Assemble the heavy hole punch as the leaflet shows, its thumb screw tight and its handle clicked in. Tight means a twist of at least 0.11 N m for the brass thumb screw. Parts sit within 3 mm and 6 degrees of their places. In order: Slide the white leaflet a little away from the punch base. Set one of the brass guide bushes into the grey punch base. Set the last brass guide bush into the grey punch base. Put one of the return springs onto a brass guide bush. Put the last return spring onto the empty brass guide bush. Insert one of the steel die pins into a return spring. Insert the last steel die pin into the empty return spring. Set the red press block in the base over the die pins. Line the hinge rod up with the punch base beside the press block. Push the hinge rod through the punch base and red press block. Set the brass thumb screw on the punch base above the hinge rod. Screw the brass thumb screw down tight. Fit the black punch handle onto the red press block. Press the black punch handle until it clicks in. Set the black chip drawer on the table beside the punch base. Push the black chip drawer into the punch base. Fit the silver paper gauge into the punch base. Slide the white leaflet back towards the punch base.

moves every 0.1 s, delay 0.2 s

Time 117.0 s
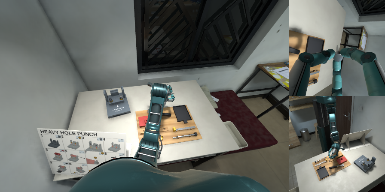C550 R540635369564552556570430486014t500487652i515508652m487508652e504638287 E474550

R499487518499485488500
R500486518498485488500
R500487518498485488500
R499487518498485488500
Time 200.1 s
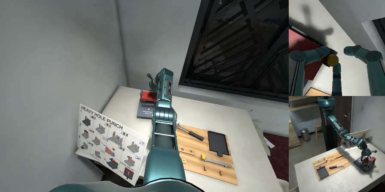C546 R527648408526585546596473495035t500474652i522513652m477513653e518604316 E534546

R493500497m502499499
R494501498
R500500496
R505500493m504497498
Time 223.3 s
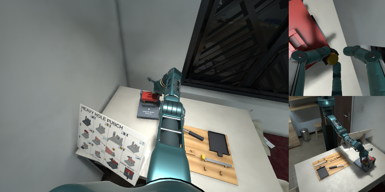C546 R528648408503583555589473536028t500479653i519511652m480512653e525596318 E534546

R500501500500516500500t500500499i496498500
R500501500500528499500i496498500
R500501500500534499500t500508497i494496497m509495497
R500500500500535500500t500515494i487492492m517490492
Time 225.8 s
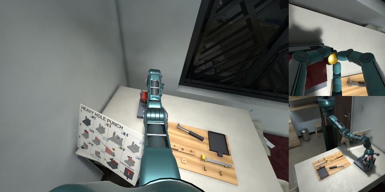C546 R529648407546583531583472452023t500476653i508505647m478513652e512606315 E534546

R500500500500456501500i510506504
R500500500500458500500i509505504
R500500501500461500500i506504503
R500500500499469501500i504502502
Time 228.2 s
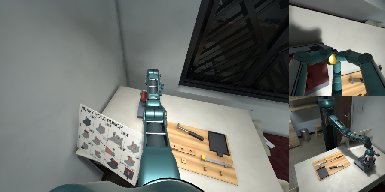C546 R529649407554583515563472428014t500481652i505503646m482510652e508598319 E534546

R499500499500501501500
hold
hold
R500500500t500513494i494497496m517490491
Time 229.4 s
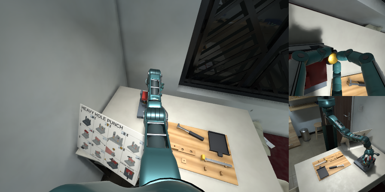C546 R529648407546583531583472452021t500477652i508504647m480512653e512606315 E534546

R500500501500457501500i508504503
R500500501499458501500i509505504
R501500500499461500500i509505504
R501500499500469500500i506504503
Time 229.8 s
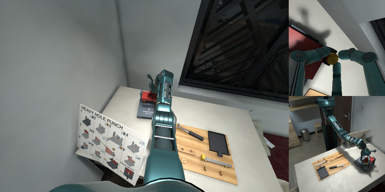C546 R528648408519583553596472509027t500476652i514508649m478513652e521605315 E534546

R500500499500483501500i504502502
hold
Rt500500501i502501501
R500499500500500500500
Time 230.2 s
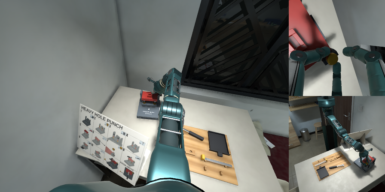C546 R527648408503583556589472536032t500476652i520512652m478513652e525595318 E534546

hold
hold
hold
R500501499t500503500i499499500m501500500
R500501499500502500500t500506500i496498500m506497500
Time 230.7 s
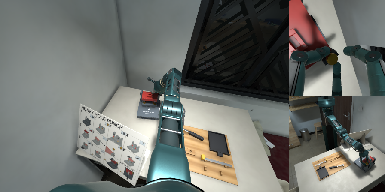C546 R527648408503583556589472536033t500476653i521512652m478513652e526595318 E534546

R500502499m509495500
R500501499500504500500t500506500i496497500m504498500
R500501500500516500500t500500499i496497500m499501499
R499501501500528500500i496497500m498501499
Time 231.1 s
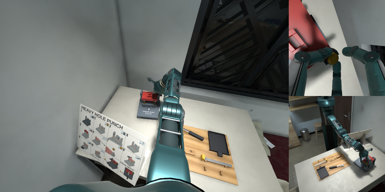C546 R528648408505583556590472533025t500479654i518510653m481511654e525598317 E534546

R499501500500534500500t500509496i493496496m511494495
R499500500500535500500t500515494i487492492m519489492
R499500500500535500500t500515494i488493492m519489491
R500500501500535499500i493496495
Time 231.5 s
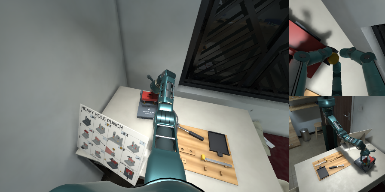C546 R528649407528583548596473491018t500481652i510506649m481511652e518608314 E534546

R500500501500534499500i497498498
R500500500501534500500m518490491
R500500500501535500500t500514494i499499500m519489490
R500500500500532500500
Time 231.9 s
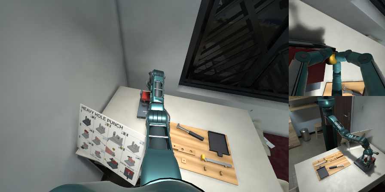C546 R529649407548583528579472445013t500481652i504502645m482510653e511605316 E534546

R499500500500520500500t500517492i497498498m520488489
Ri496498497
Rt500518492i495497497m521488488
Rt500519491m523487487
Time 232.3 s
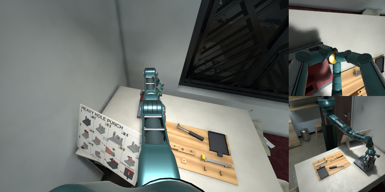C546 R529649406555583512558472424012t500481653i502501645m482510652e507596320 E534546

Rt500515493i498499499m518490491
R501500500t500505498i499500500m506496498
Rt500499500i501501500m499500500
R502499500500498500500t500499500i502501500m499501500
R502499500500495500500t500498500i503502501m498501500
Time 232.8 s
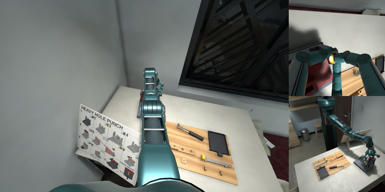C546 R529648407555583512559472424011t500480653i501500644m482510653e507596320 E534546

R502499500500483500500t500498499i503502500m498501499
R501499500500470500500t500496499i508505502m496502499
R501500499500462500500i512507505
R501500500500458501500t500498500i513508507m499501500
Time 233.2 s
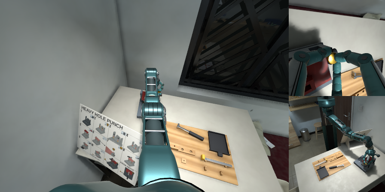C546 R529648407552583521571472435017t500477653i504502644m479512653e510604317 E534546

R500501501500457501500i511506506m501500500
R500500501500457500500
R500500500500459500500i504502502
R500500500499461501500
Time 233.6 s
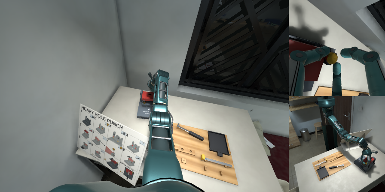C546 R528648408531583547595472487031t500475653i518510651m478513652e519607314 E534546

R500500500499468501500i502501501
R500499499500482500500
hold
hold
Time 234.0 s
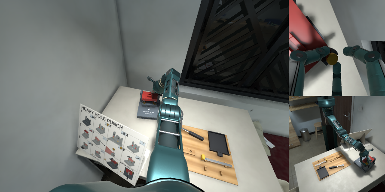C546 R528648408504583556589472535033t500475653i521512652m478513652e525596318 E534546

hold
R500500500500501500500t500505500i496498500m503498500
R500501500500502500500i495497500m508495500
R500501499500502500500t500505500
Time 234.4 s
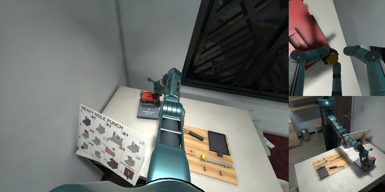C546 R528648408503583556589472537033t500475653i521512653m478513652e526596318 E534546

R500501499500505500500t500505500i495497500m499501500
R499501500500516500500t500505498i496497498m505497497
R499501501500528500500t500511495i488493494m513492493
R499501500500534500500t500515492i483490489m521488489
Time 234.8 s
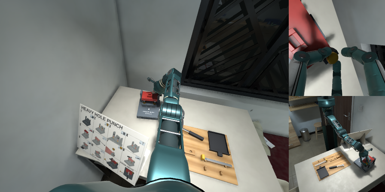C546 R528648407507583556591472530024t500479653i515509653m481511653e524601316 E534546

R499500500500535500500t500513493i488493492m518489490
R499500500500534500500t500511495i496498497m515491492
R499500500500534500500t500513494i496498497m517490490
R499500500501535500500t500514493i494497496m520489489
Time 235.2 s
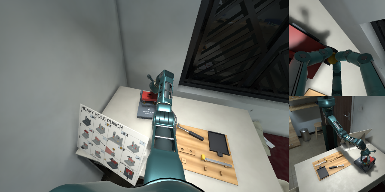C546 R528649407532583545595472485014t500481652i505503647m482510652e516608314 E534546

R499500500501535500500t500516492i492496495m521488488
R499500500500535500500
R499500500500532500500
R499500500500520500500
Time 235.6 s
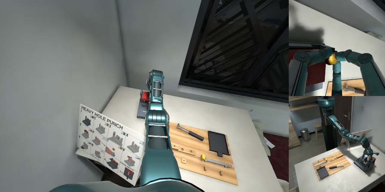C546 R529649407550583524575472440014t500481652i505503646m482510652e509602317 E534546

hold
R499500499500501500500
hold
Rt500514493i494497496m519489489
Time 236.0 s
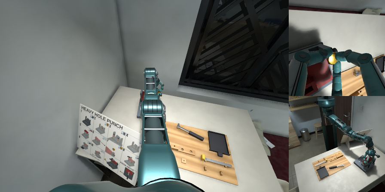C546 R529649406554583512559472424013t500481652i505503647m482510652e507596320 E534546

Rt500512495m515491492
R500500499t500504499i498499499m505497498
R500499500500499500500t500499500i501500500m499500500
R501499500500498500500t500499500
R501499500500495500500t500499499i503502501m499501500
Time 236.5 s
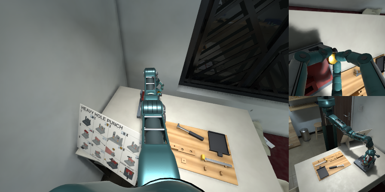C546 R529649407554583512559472424014t500479653i504502646m482511652e507596320 E534546

R501499500500483500500t500498500i503502501m498501500
R501499500500470500500t500497499i504502500m497502499
R502499500500462500500t500498500m498501499
R502500500500458500500i503502501
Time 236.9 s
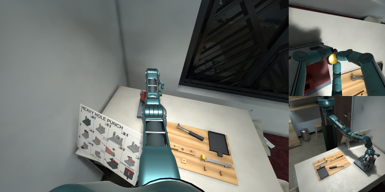C546 R529648407550583524575472440021t500477652i507504647m479512652e510604317 E534546

R502500500500456500500i508505503m500500501
R501500501500456500500i510506504
R500500501499459500500t500499500i509505504
R500500500499462501500i506504503
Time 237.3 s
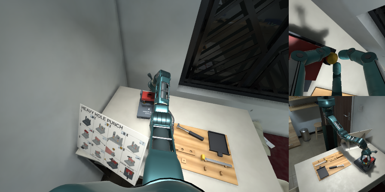C546 R528648408527583550596472495028t500476652i514508649m478513652e519607314 E534546

R500499499500469501500i504502502
R500499499500483501500
R499500500500494500500
hold
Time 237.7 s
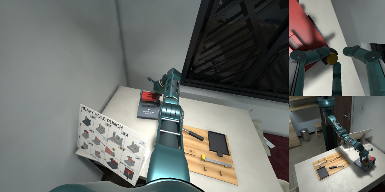C546 R528648408503583556589472536033t500475652i521512652m478513653e525596318 E534546

hold
R500500499499501500500t500504500i497498500m504497499
R500501499499502500500t500509500i496498500m505497499
R500501499500502500500t500504500m502499500
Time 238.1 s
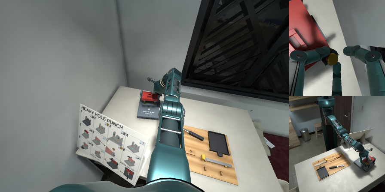C546 R528648408503583556589472536032t500476652i521512652m479512653e526595318 E534546

R500501499500505500500t500502500i496498500m499500500
R500501500500516500500t500499500i496498500
R499501500500527500500t500501500i498499500m501499500
R499500500500533500500t500507497i493496496m510494496
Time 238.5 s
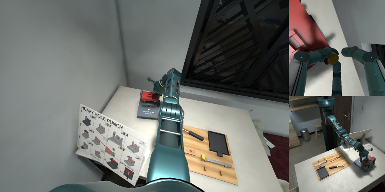C546 R528649408509583555593473526025t500479653i516509652m479512653e524600316 E534546

R500500500500535500500t500514493i486492491m518490491
R500500501501535499500t500513494i488493493m516491492
R500499501501535499500t500508497i498499499m509495496
R500499500501535500500t500508497m510494495
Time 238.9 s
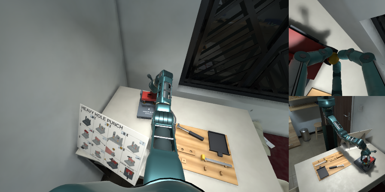C546 R528649407534583543594472479014t500481652i505503646m482511652e516608314 E534546

R500499500500535500500t500510496i499500500m512493494
R500500500500535500500t500508497i502501501m509494496
R500500500501532500500t500509496i501500500m510494495
R499500499501520500500t500511495i499499499m512493494
